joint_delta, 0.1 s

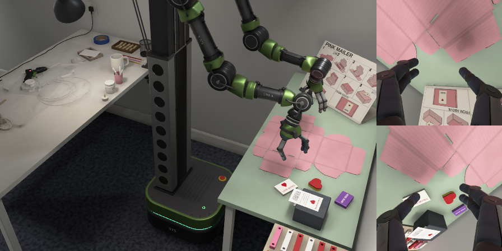R joints -6 20 68 -25 -103 -38, 599 -211 911, 27 2 -96, 67 71 21, 78, tips 0 -47 146, 12 47 147, -12 47 147. L joints -8 21 66 -25 -104 -36, 601 195 911, 27 -2 -96, -67 71 -20, 80, tips 0 49 146, 12 -48 147, -12 -48 147. Torso joints 790. Base. Camera 803 -1580 2052, -37 71 -60, 89 46 0

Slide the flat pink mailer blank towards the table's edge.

R465452569447606380475t500517498i500486499m500486499 L471446578442608375494t500497500i500503500m500503500 B500500500
